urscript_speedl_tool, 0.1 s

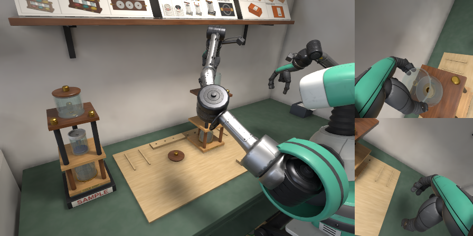R 496 310 924, 0 100 0, -38 0 92, 64, tips 15 7 125, 24 86 125, 7 87 125, -10 40 66, -22 39 59. L 174 255 942, -1 100 2, -10 1 -99, 76, tips 17 -3 125, 24 -94 125, 6 -93 126, -10 -43 56, -22 -42 51. Base. Camera 660, 1 46 89, 100 -2 0

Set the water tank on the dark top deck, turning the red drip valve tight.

speedl(in_tool([0.000, 0.000, 0.000, 0.00, 0.00, 0.00]), a=5) # right
rq_move(86) # right
set_thumb([0.000, 0.000, 0.000]) # right
set_index([0.000, 0.000, 0.000]) # right
set_middle([0.000, 0.000, 0.000]) # right
set_ring([0.000, 0.000, 0.000]) # right
set_little([0.000, 0.000, 0.000]) # right
speedl(in_tool([0.002, 0.000, 0.061, 0.00, 0.00, 0.00]), a=5) # left
rq_move(93) # left
set_thumb([0.000, 0.000, 0.000]) # left
set_index([0.000, 0.000, 0.000]) # left
set_middle([0.000, 0.000, 0.000]) # left
set_ring([0.000, 0.000, 0.000]) # left
set_little([0.000, 0.000, 0.000]) # left
set_base([0.000, 0.000, 0.00])
